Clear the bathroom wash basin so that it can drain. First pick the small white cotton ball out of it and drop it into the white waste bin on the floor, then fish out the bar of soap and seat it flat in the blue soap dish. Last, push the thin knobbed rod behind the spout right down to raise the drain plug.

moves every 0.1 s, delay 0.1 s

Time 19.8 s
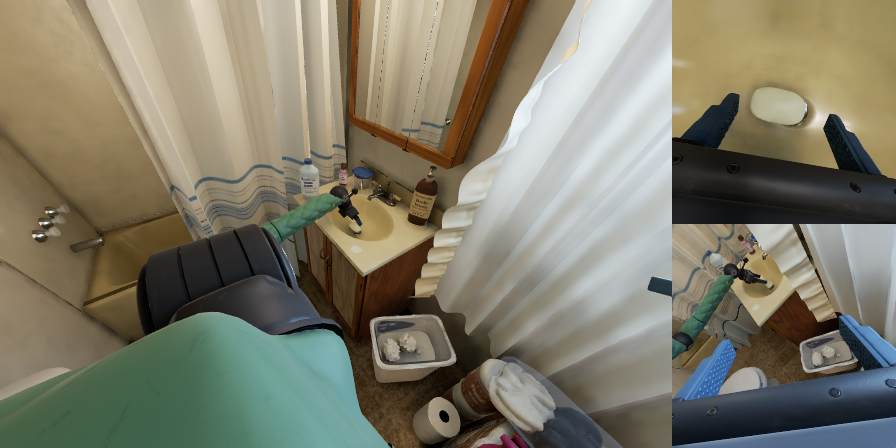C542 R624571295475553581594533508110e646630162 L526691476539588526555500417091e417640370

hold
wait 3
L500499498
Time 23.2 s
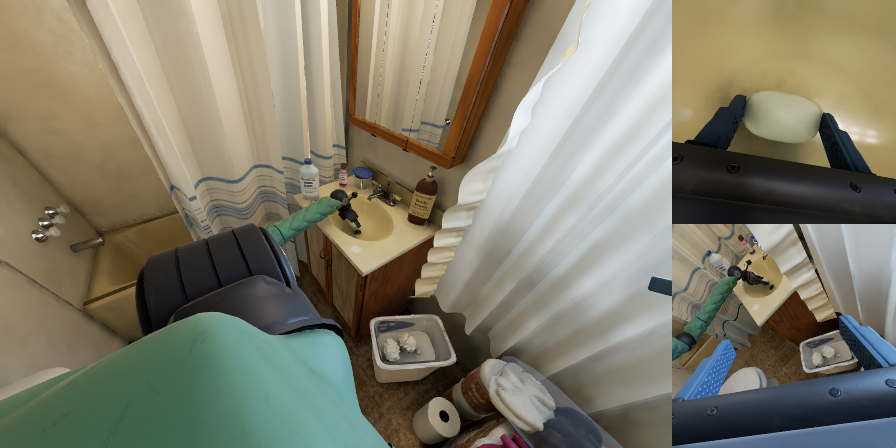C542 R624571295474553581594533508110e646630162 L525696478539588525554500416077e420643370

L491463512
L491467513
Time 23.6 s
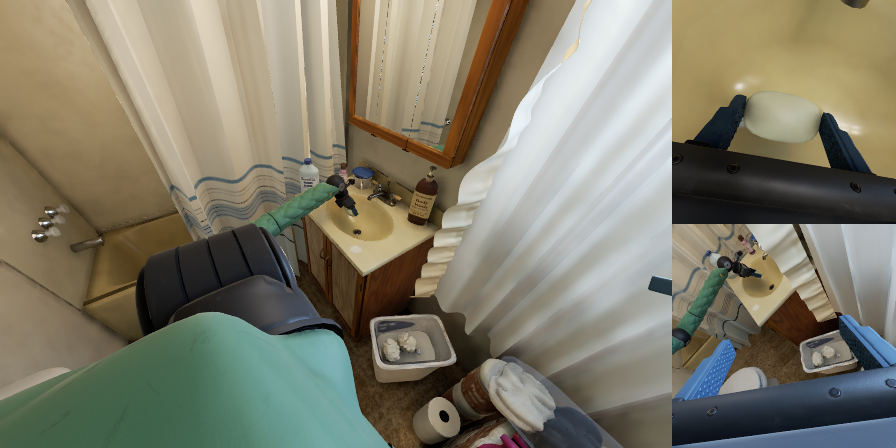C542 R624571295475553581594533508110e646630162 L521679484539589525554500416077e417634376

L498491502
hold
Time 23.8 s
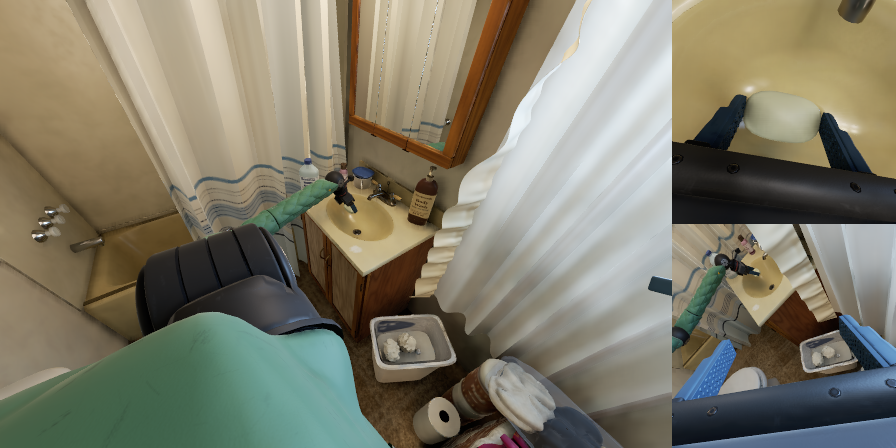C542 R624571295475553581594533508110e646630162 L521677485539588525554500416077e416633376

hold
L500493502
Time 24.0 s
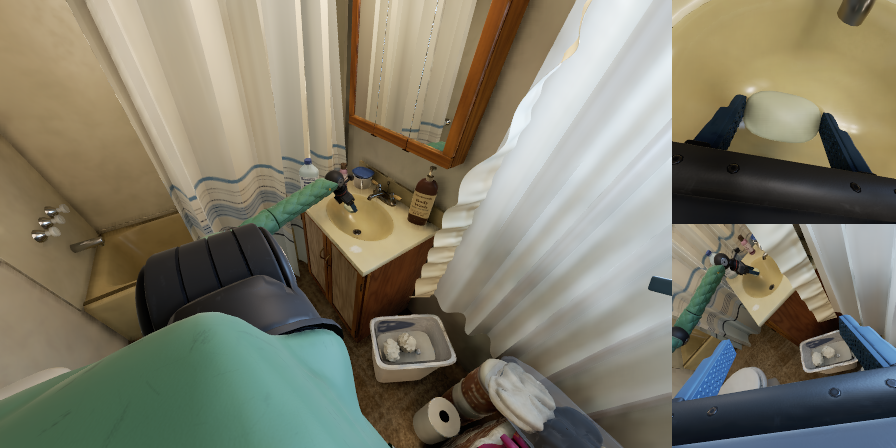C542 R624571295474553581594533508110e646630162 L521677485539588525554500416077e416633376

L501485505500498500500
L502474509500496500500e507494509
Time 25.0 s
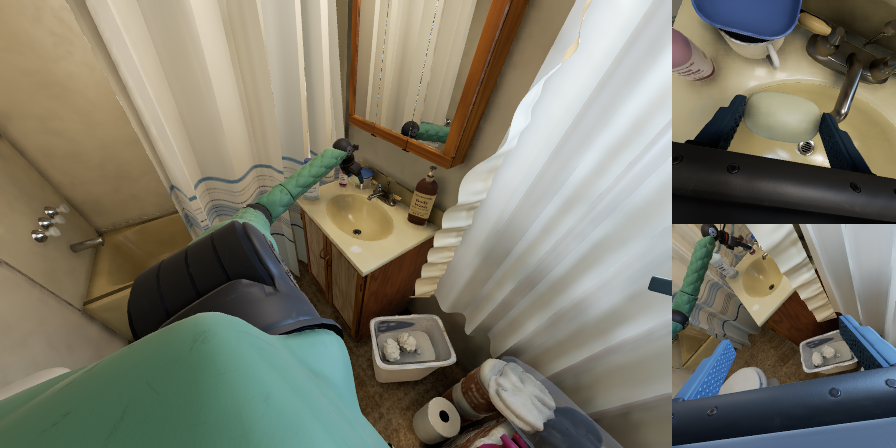C542 R624571295475553581594533508110e646630162 L528648508534589531568499427077e431621392

L516498543501495500500e552490519
L515500537501496500500
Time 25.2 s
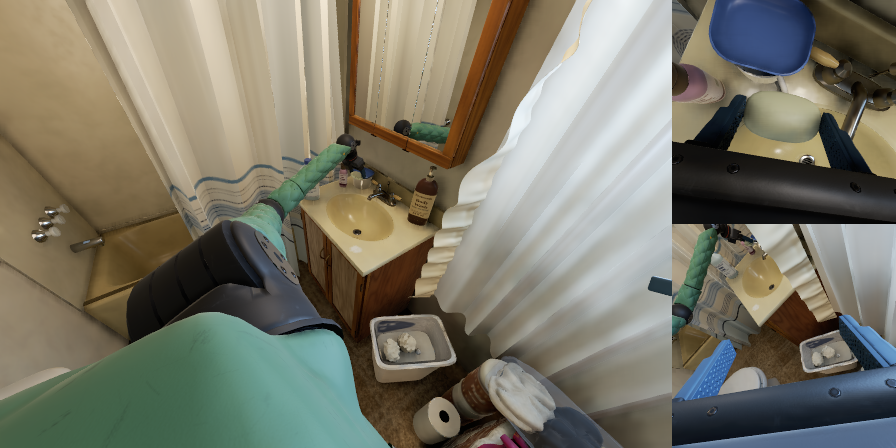C542 R624571295475553581594533508110e646630161 L532647518533588533571499430077e441619396

L514501531501497500500
L512502527
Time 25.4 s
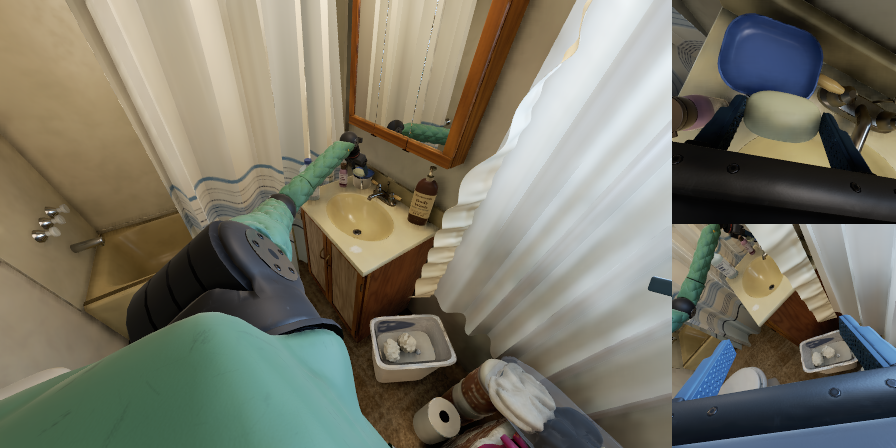C542 R624571295475553581594533508110e646630161 L535648527533588534573499432077e451616400

L512503524
L510502519
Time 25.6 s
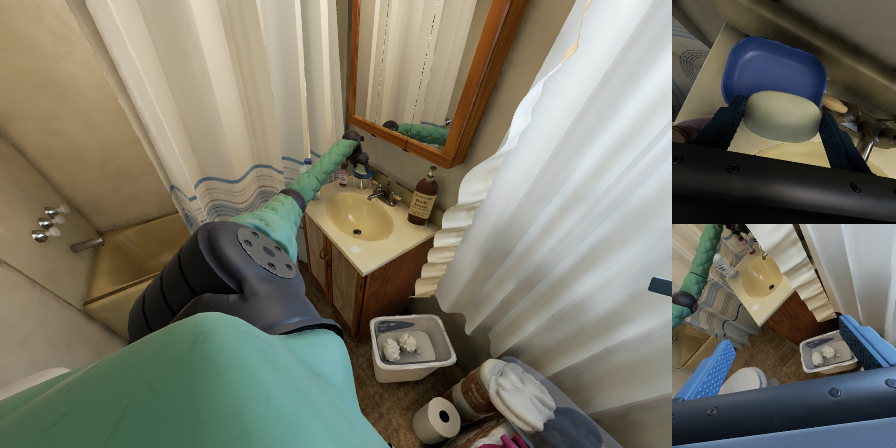C542 R624571295475553581594533508110e646630161 L538648533532588534573499432077e460613402

L508502513
L504501506
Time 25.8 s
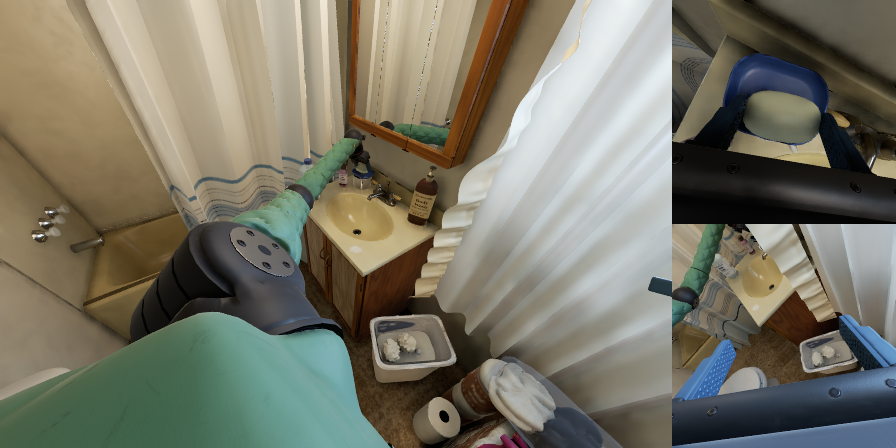C542 R624571295475553581594533508110e646630161 L540649537532588534573499432077e466610404

hold
hold
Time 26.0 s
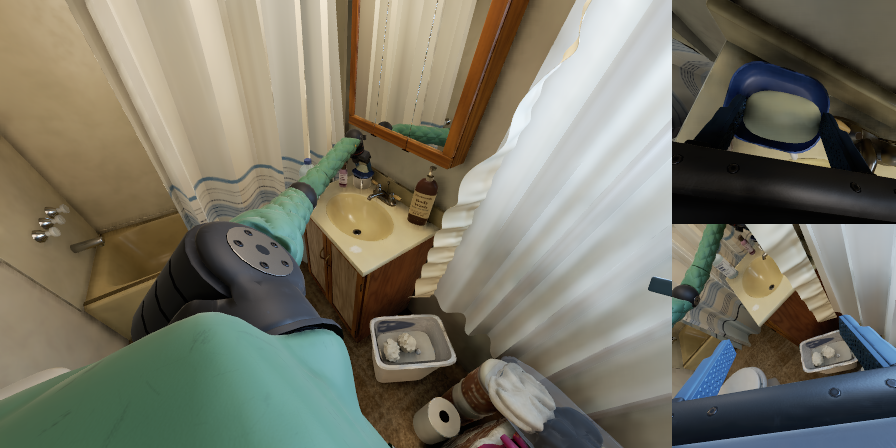C542 R624571295475553581594533508110e646630161 L540649538532588534574499432077e469608405

hold
L501502501501502500500
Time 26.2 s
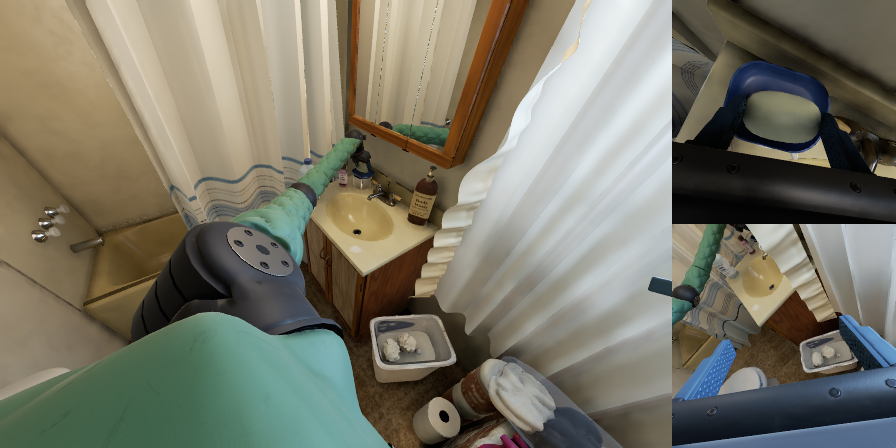C542 R624571295475553581594533508110e646630161 L540649538532588534574500432077e469609405

L501506503501505500500
L501509504500505500500
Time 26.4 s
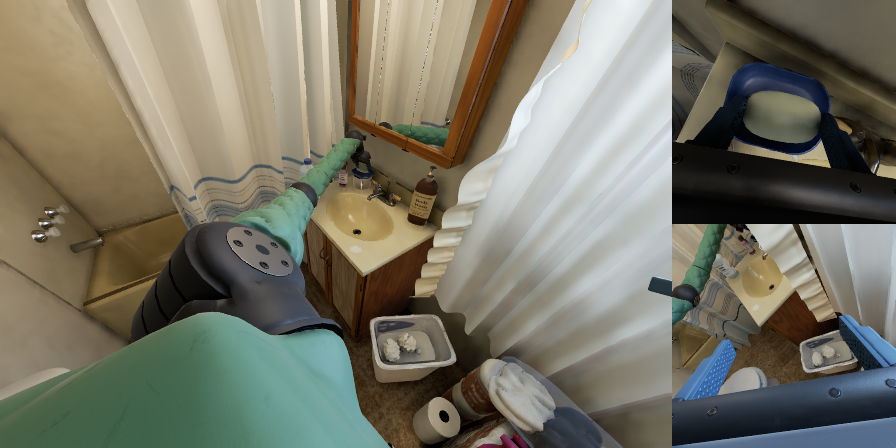C542 R624571295475553581594533508110e646630161 L541650539533588534572500431077e470608405

L501510503500504500500
L501509501500503500500
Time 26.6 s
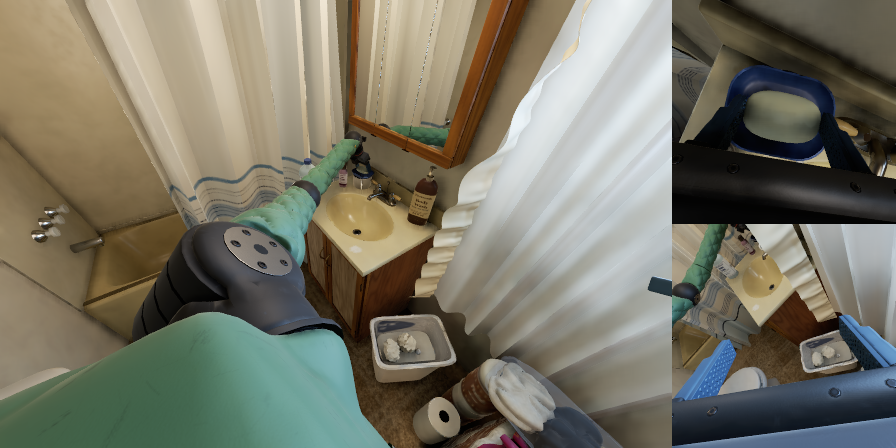C542 R624571295474553581594533508110e646630161 L541652540534588533569500428077e472607406

L500508499
L499504499
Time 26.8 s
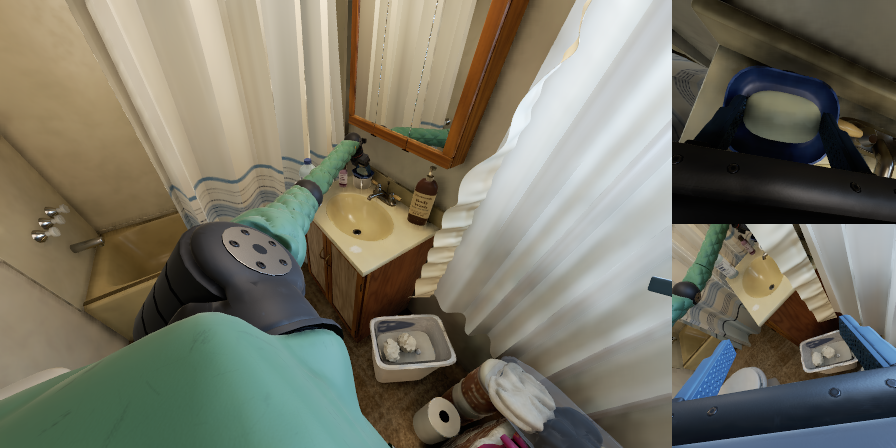C542 R624571295474553581594533508110e646630161 L541655540535588532568500427077e474606406

hold
hold
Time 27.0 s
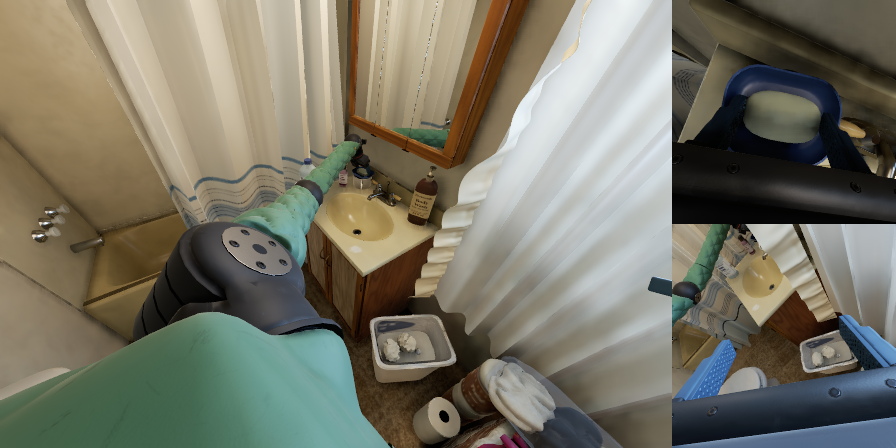C542 R624571295475553581594533508110e646630161 L541656540535588532568500427077e475607406

hold
L500500498500500500511
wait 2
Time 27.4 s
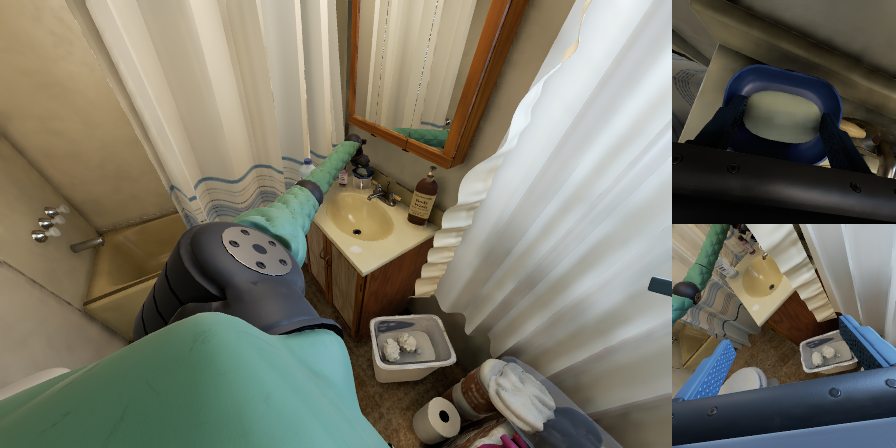C542 R624571295475553581594533508110e646630161 L541656540535588532568500427077e475607406

hold
hold
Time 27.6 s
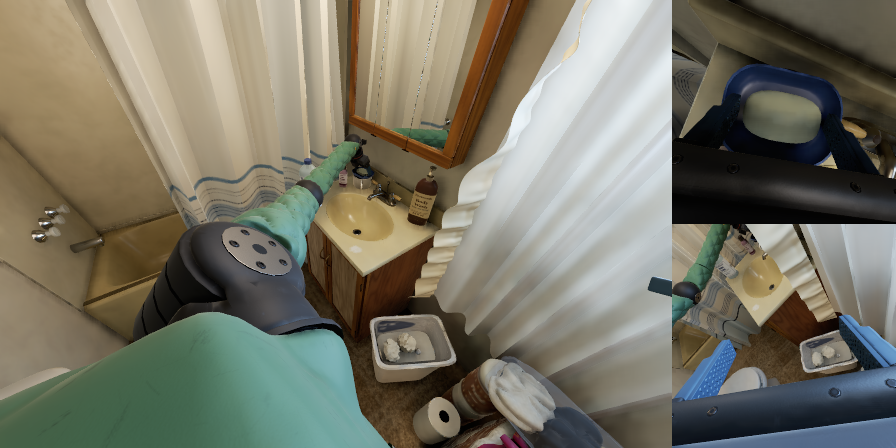C542 R624571295475553581594533508110e646630161 L541656540535588532568500427088e475607406

hold
L498494497
L496489495
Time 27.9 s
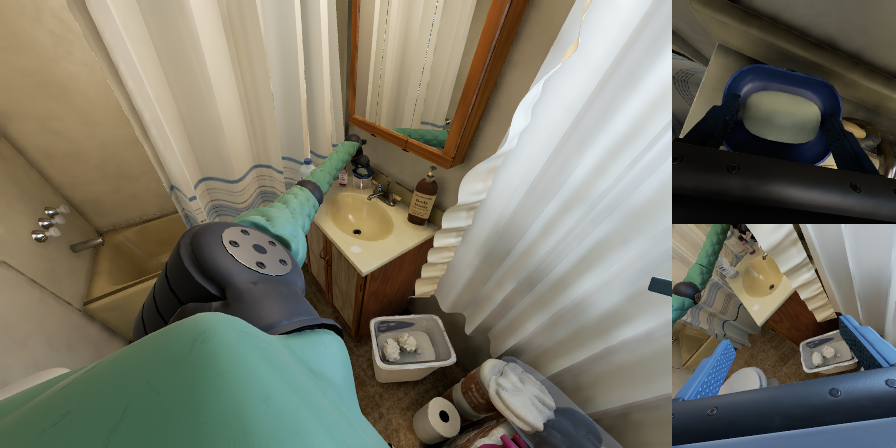C542 R624571295475553581594533508110e646630161 L541656540535588532568500427088e475607406

L495484493e493504498
L496482489
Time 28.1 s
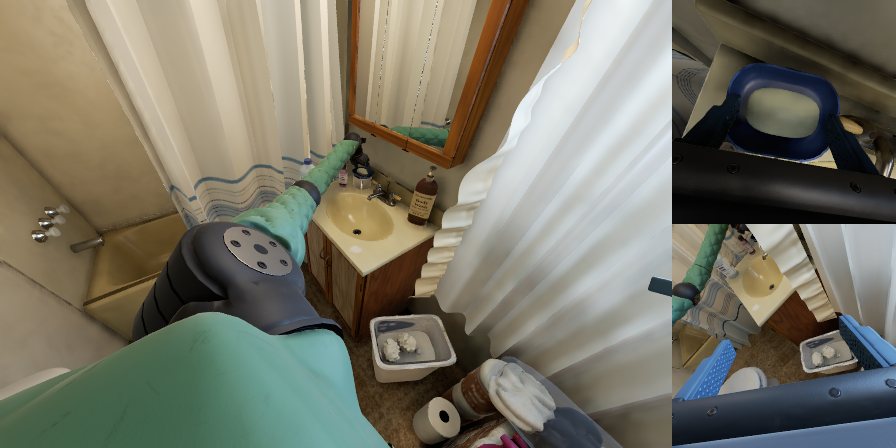C542 R624571295474553581594533508110e646630161 L540653539535588532568500427088e472607406

L503485483501500500490
L513490476501499499500
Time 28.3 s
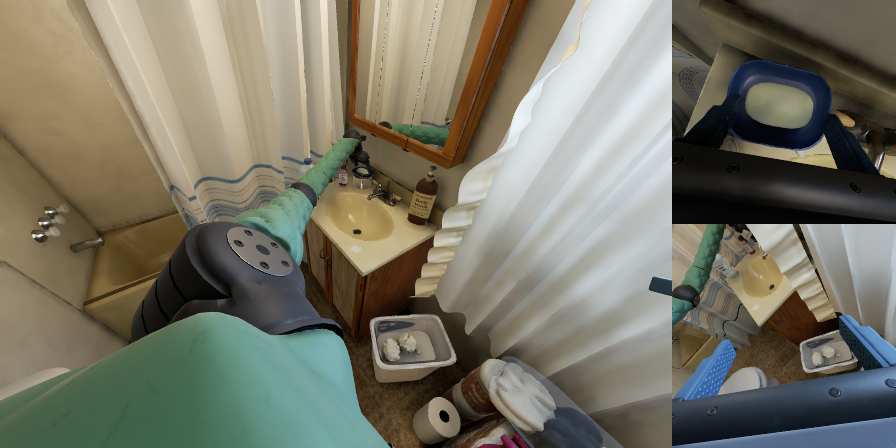C542 R624571295474553581594533508110e646630161 L539649537535588532568500427088e469609405

L524495468502498498479
L530498463502498498500e492522488
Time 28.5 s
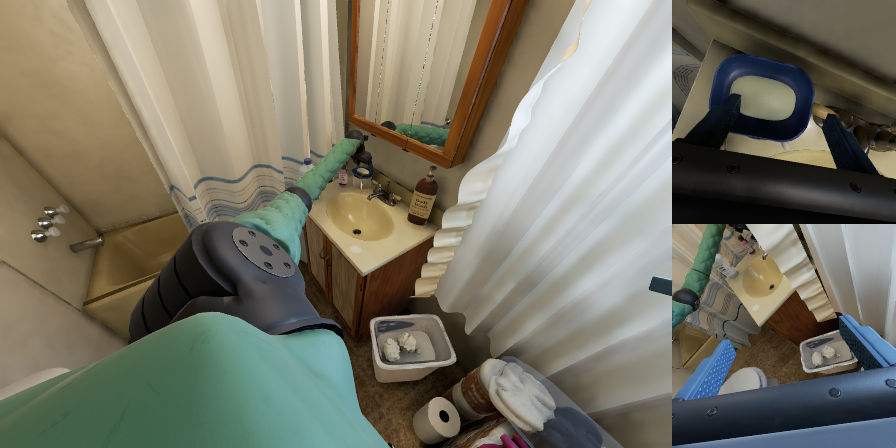C542 R624571295474553581594533508110e646629161 L543647531535587534569500427076e465612403

L534500462502498498481e499522488
L537500463502498498500e504520489
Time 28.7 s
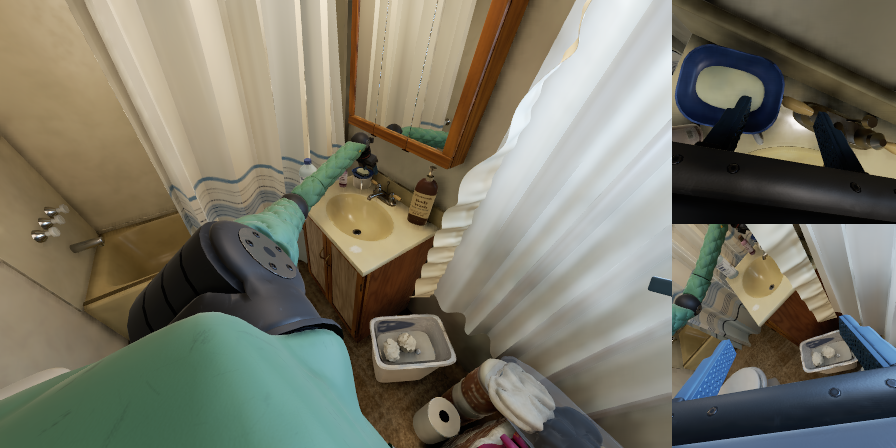C542 R624571295474553581594533508110e646630161 L550647523535586536570501429057e462617401

L537502466501498498485
L535502470501498498500
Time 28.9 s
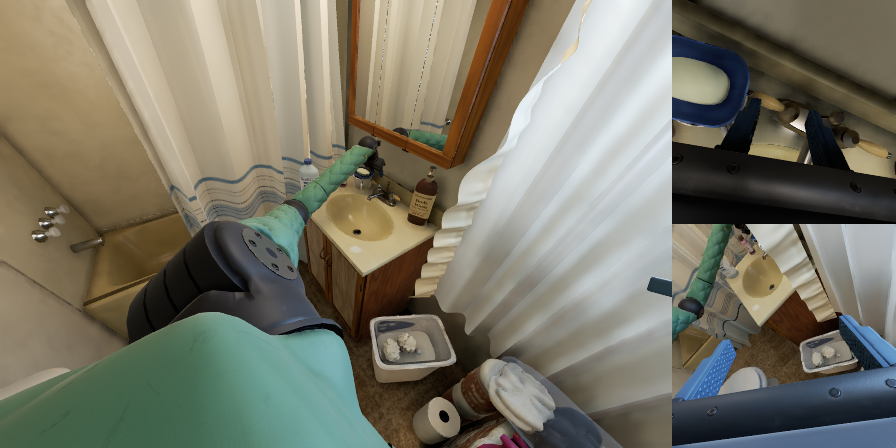C542 R624571295474553581594533508110e646630161 L559648516536585538571501430038e461621398

L529501476501499498494
L520500483
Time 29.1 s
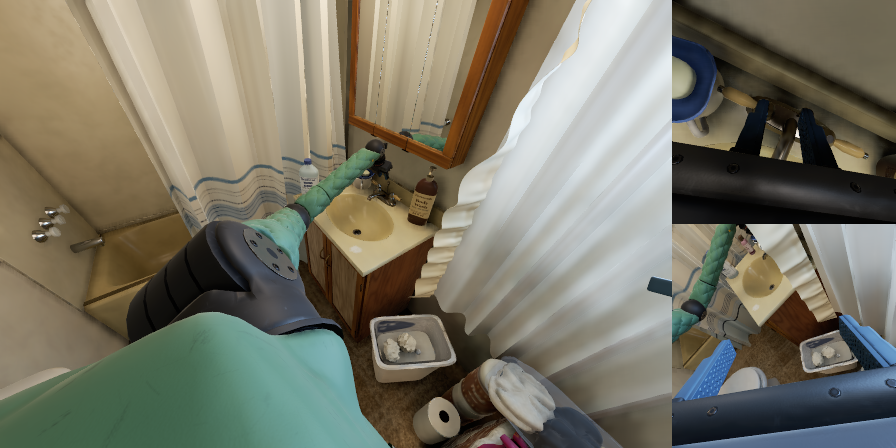C542 R624571295474553581594533508110e646630161 L566648510536585539572501431026e463624396

L510499491501500499500
L504499495
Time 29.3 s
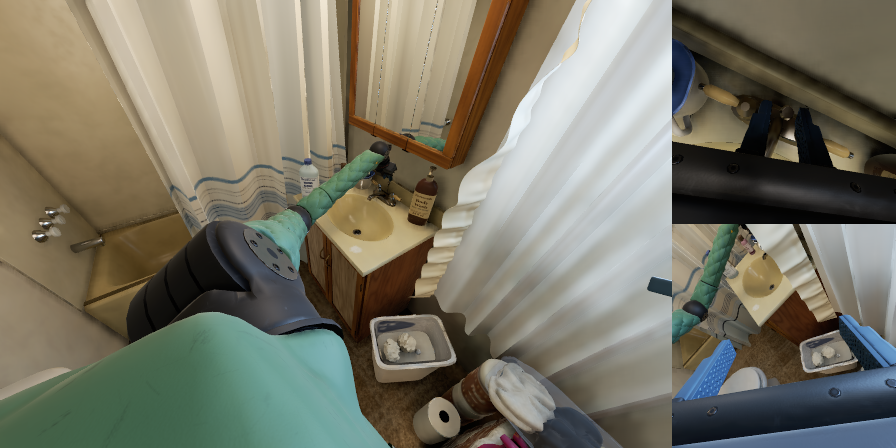C542 R624571295475553581594533508110e646630161 L570648507537584540572500431026e464626395

hold
hold
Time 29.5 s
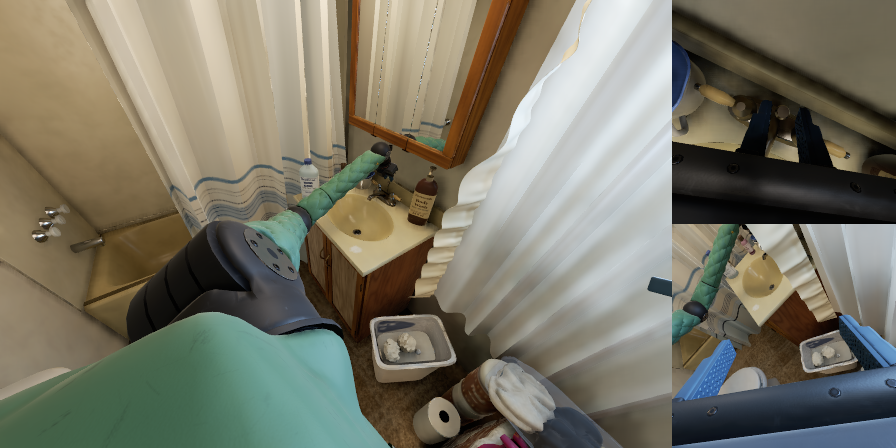C542 R624571295475553581594533508110e646630161 L570648506537584540572501431026e464626395

hold
L499500499500499500474
L500502500
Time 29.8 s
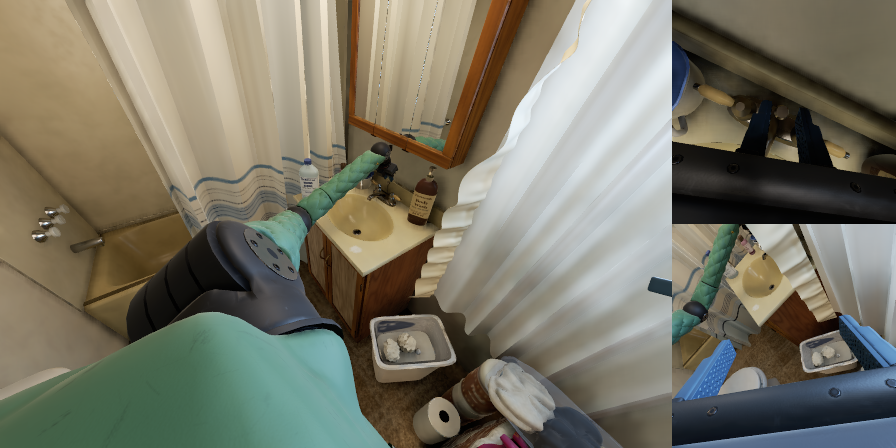C542 R624571295475553581594533508110e646630161 L570648506537584540572500431026e464626395

L500504500
L500505500
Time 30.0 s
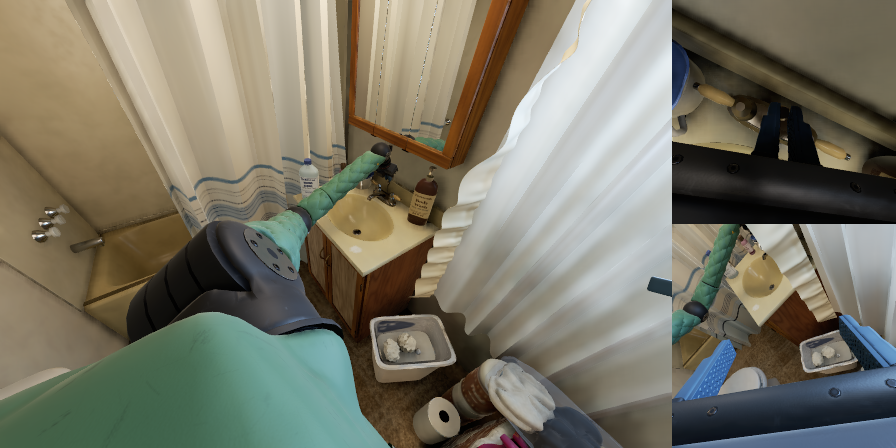C542 R624571295475553581594533508110e646630161 L570649507537584540573500432000e464627395

L500505499
L500504499
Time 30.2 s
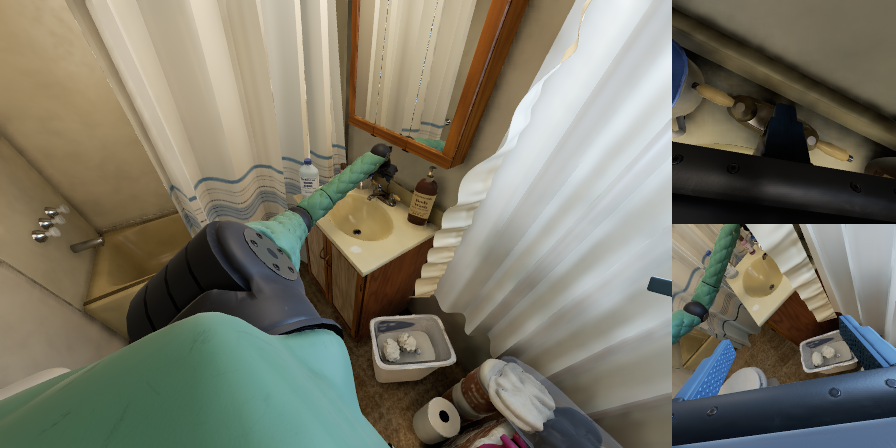C542 R624571295475553581594533508110e646630161 L570651507537584540573500432000e464627395

L500504499e507504498
L500505498499500499500
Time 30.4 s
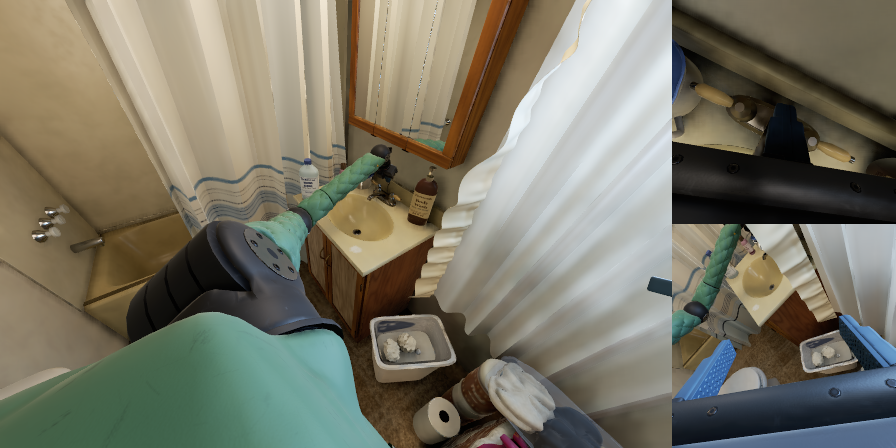C542 R624571295475553581594533508110e646630161 L570652507537584540573500432000e464627395

L500505498
L500505499500500500500
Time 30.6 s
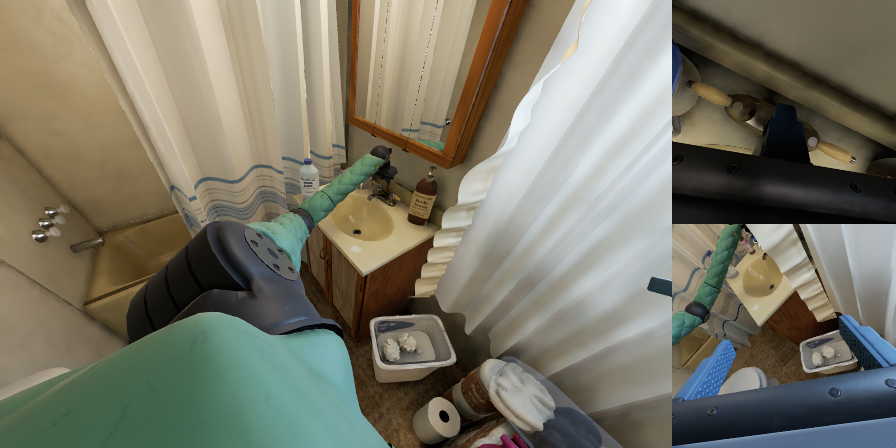C542 R624571295475553581594533508110e646630161 L570653507538584539573499432000e465628394

L500505499
L500505499
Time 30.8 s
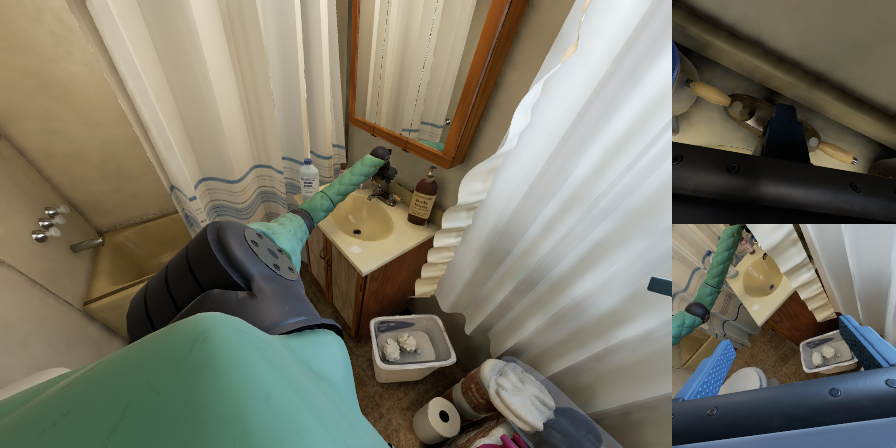C542 R624571295475553581594533508110e646630162 L570654507537584539573499432000e465628394

L499505499
L499505499
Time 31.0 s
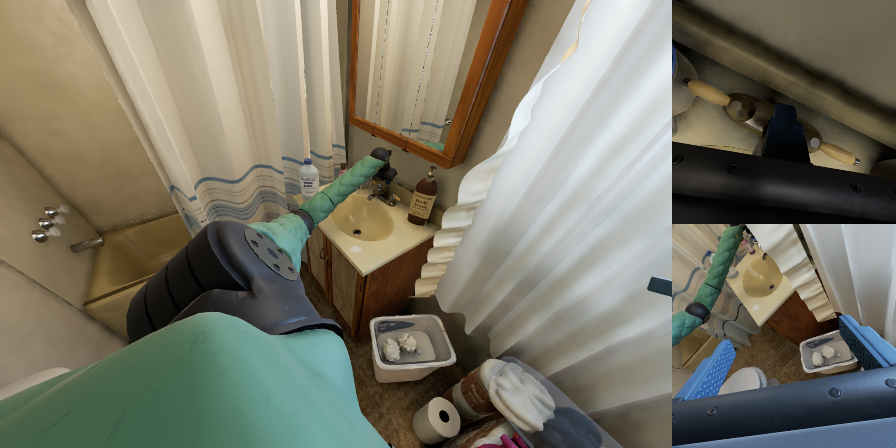C542 R624571295475553581594533508110e646630161 L570655507537584539573499432000e465629394

L500504499
L500504499
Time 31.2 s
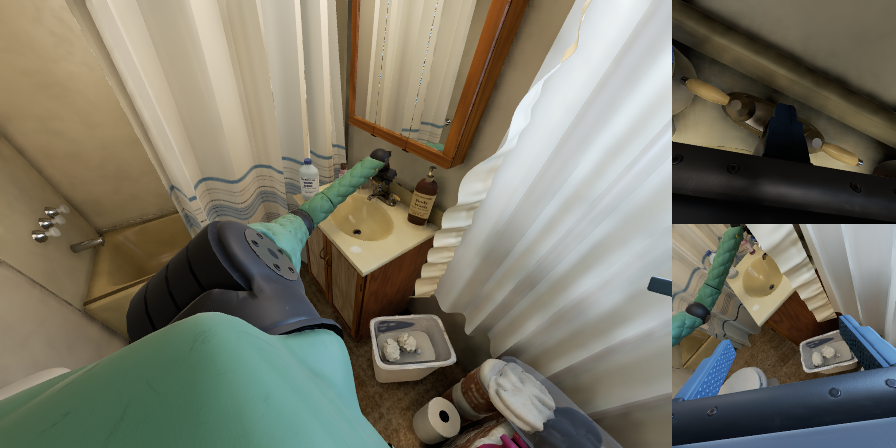C542 R624571295475553581594533508110e646630161 L570656507537584539573499432000e465629394

L500505499
L500499499
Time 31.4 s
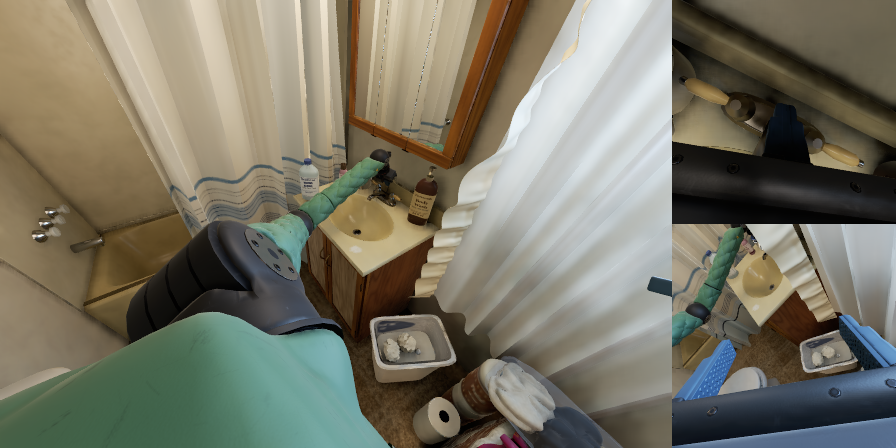C542 R624571295475553581594533508110e646630162 L570657507538584539573499432000e465629394

hold
hold
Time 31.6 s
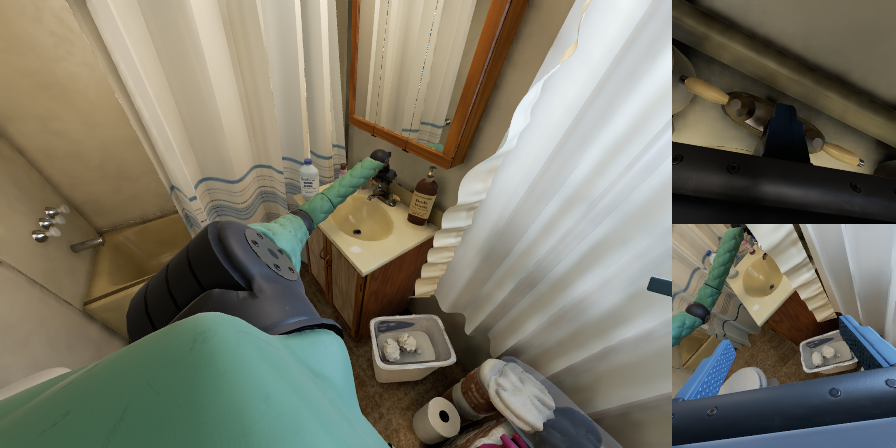C542 R624571295475553581594533508110e646630162 L570657507537584539573499432000e465629394

hold
hold
hold
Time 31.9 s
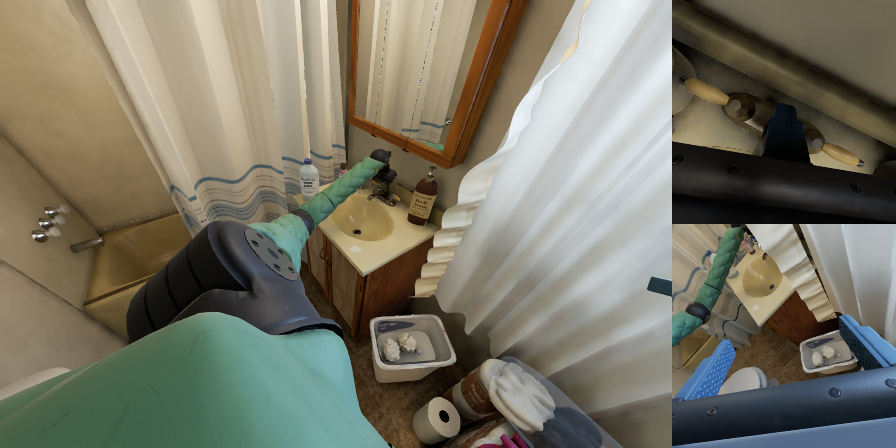C542 R624571295475553581594533508110e646630162 L570657507537584539573499432000e465629394

L498493497
L494486495500500500510
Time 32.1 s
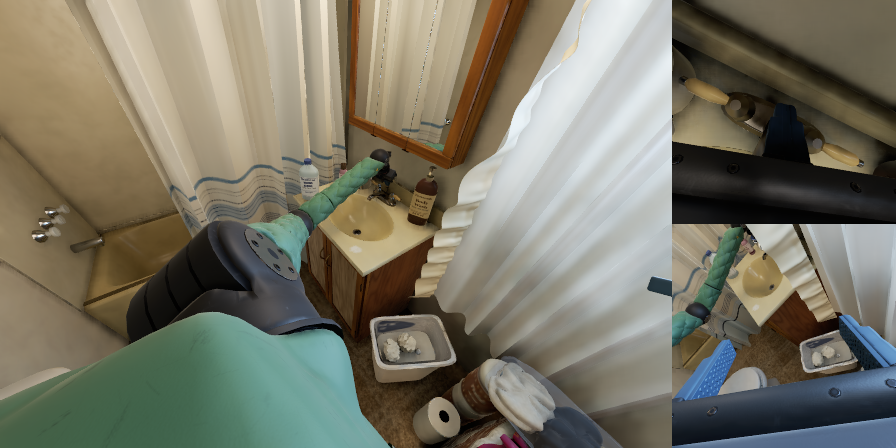C542 R624571295475553581594533508110e646630161 L570656507537584539573499432000e465629394

L486480489
L479478482499499501530
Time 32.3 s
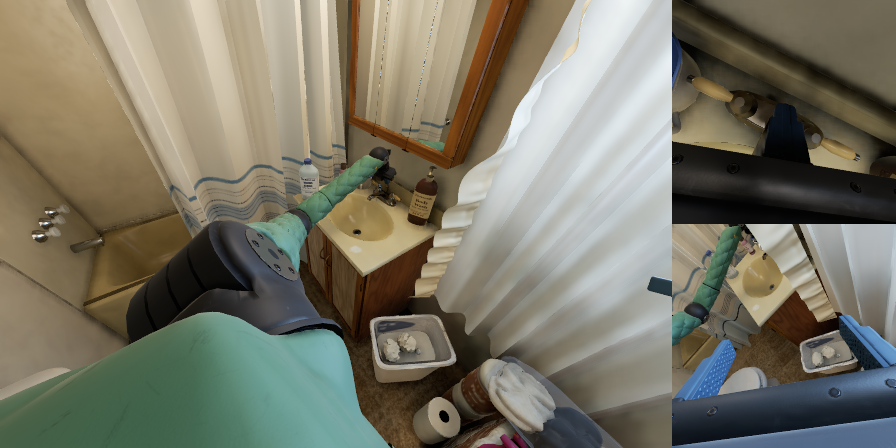C542 R624571295474553581594533508110e646630161 L567652505537584539573499432000e460628394

L470481476499498502500e468500496
L465485470498498502530e461502492
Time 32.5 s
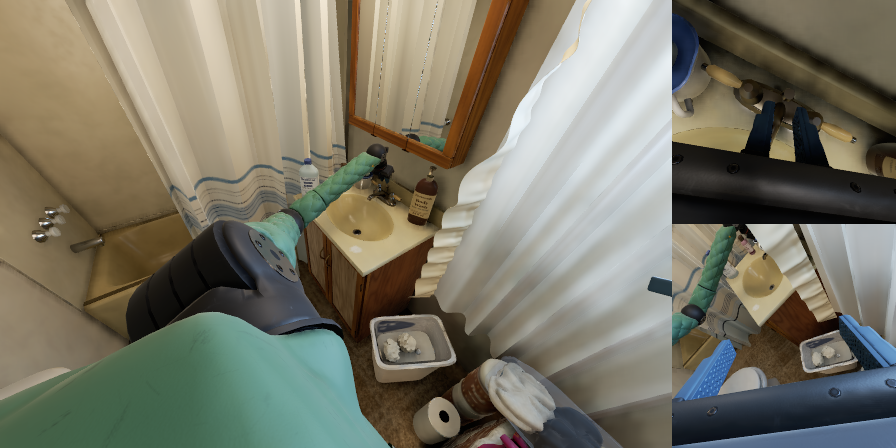C542 R624571295475553581594533508110e646630161 L561647500536585539574500433030e453628393

L463489467497498502500e459500491
L464489465497497502520e459498490
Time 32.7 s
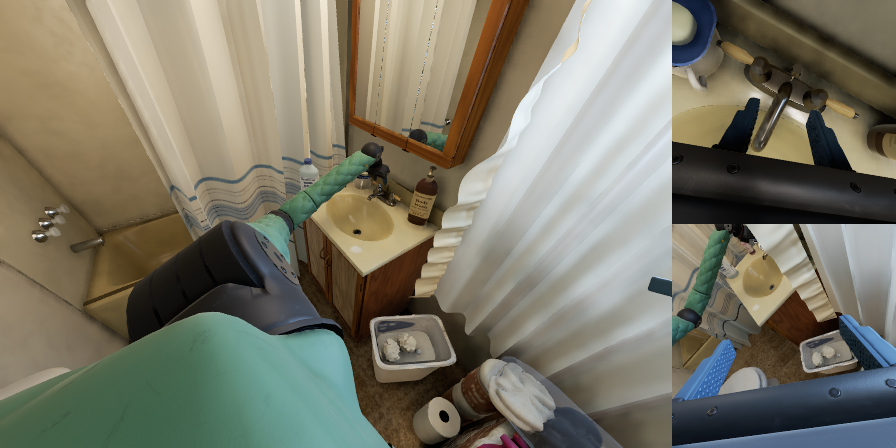C542 R624571295474553581594533508110e646630161 L555645495534586539575500434051e448628392

L467490462497497502500e461499489
L469491458497498503519e463499488
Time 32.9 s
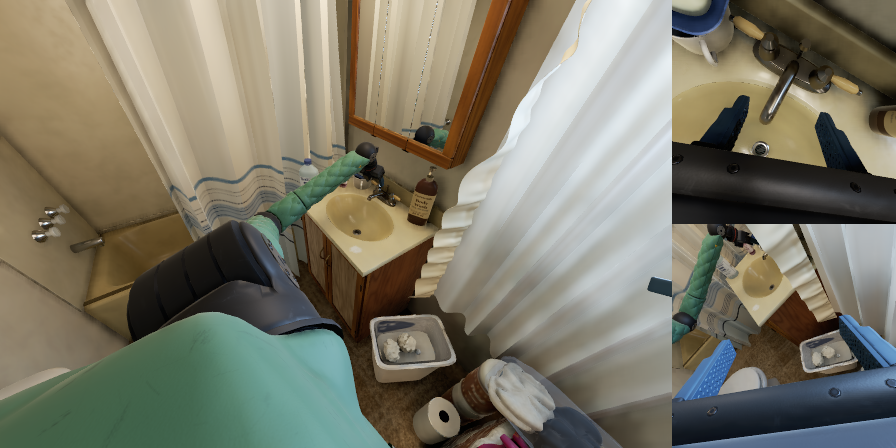C542 R624571295474553581594533508110e646630161 L548643487532587538576500435071e438628390

L471492457497498503500e466500487
L474493457497498502514e470501486
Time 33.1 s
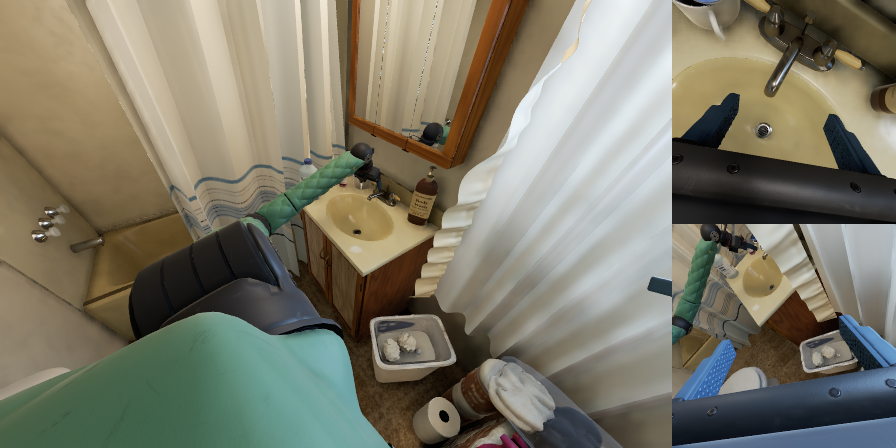C542 R624571295474553581594533508110e646630162 L541641478530588537577500436090e430628387

L477494459497498502500e474501487
L481494464497498502506e480501488
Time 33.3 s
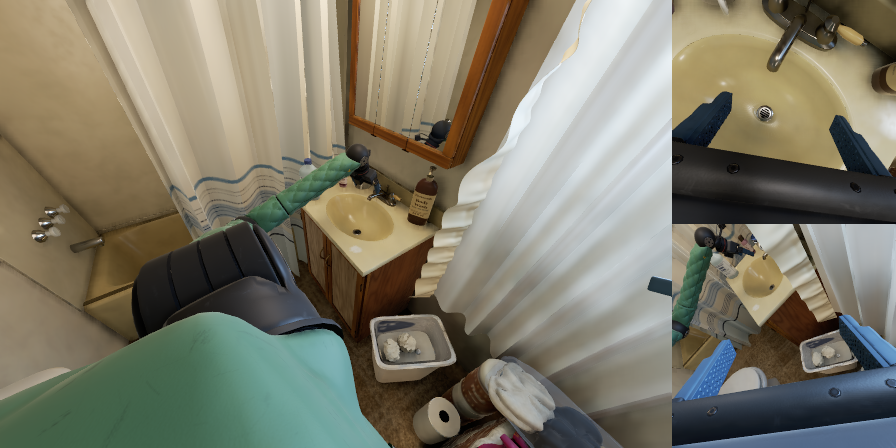C542 R624571295474553581594533508110e646630162 L536639469528589536578500438104e422628384

L486496474498498502500
L491497483
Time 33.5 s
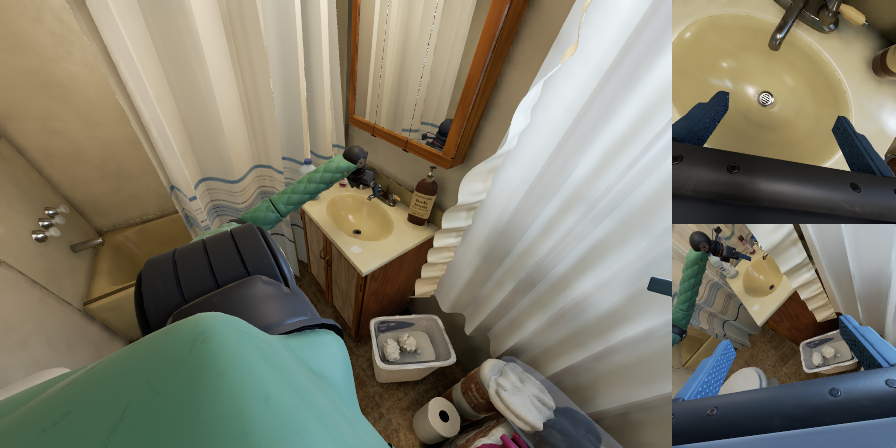C542 R624571295474553581594533508110e646630162 L532638462526590535579500439110e416629380

L495499491
hold
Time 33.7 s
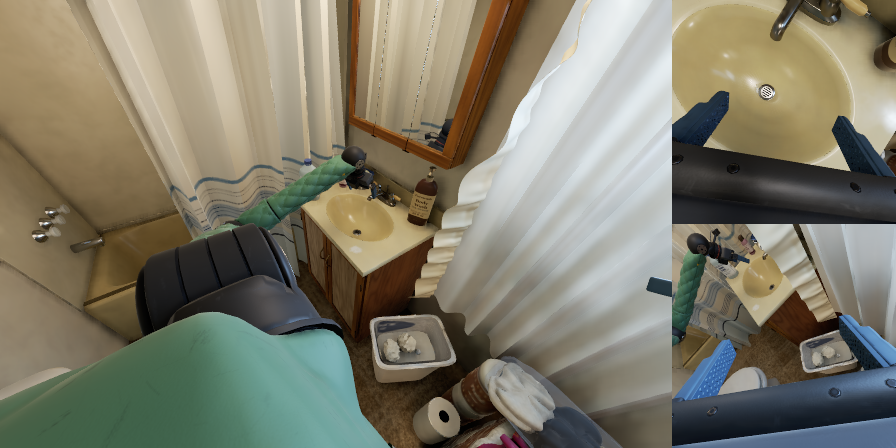C542 R624571295474553581594533508110e646630162 L531638460526590535580500439110e415629379

hold
hold
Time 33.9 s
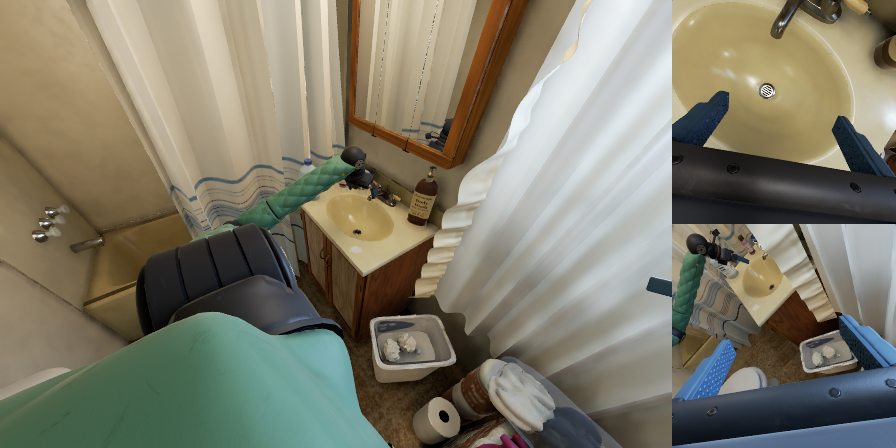C542 R624571295474553581594533508110e646630162 L530638460526590534580500439110e414629379

hold
hold
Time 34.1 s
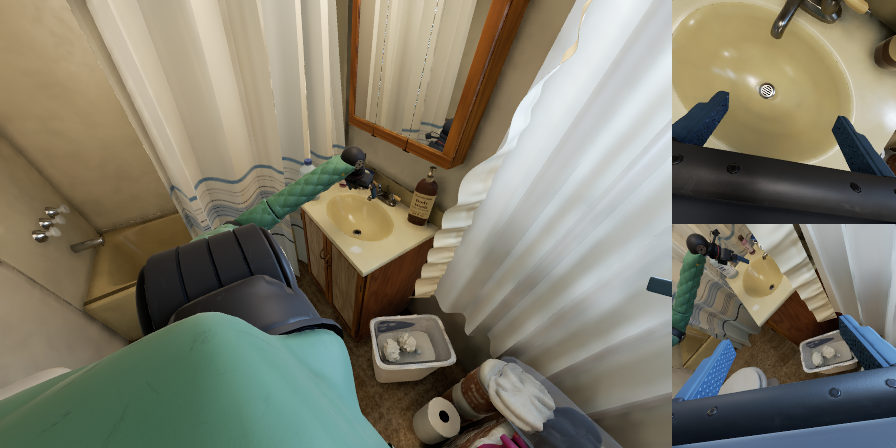C542 R624571295474553581594533508110e646630162 L530638460526590534580500439110e414629379

hold
hold
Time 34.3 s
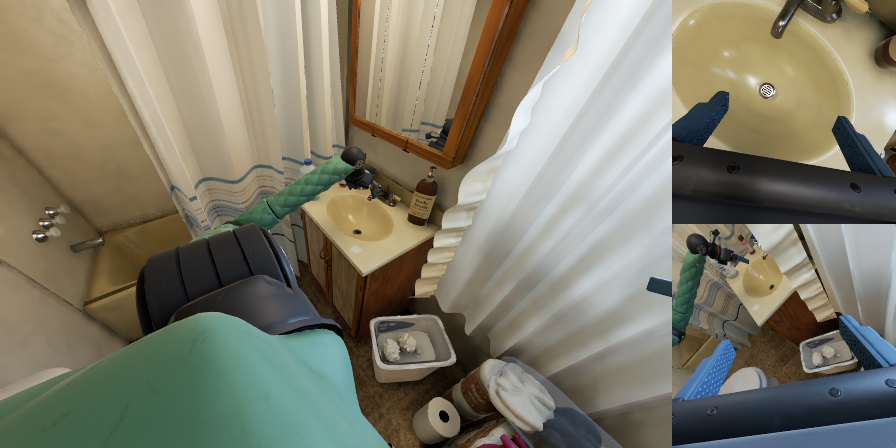C542 R624571295474553581594533508110e646630162 L530638460526590534580500439110e414629379

hold
hold
